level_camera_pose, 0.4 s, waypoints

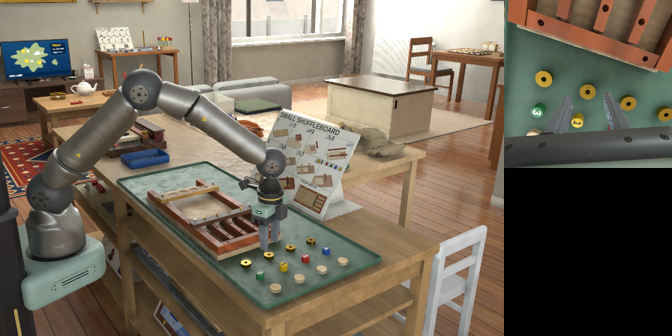R 49 632 1179, 0 100 0, 55 0 84, 44. Base. Camera 693, 0 34 94, 100 0 0
R512658545500600500555500584044 B500500500

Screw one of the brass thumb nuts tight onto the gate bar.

R512668545500600500555500584044
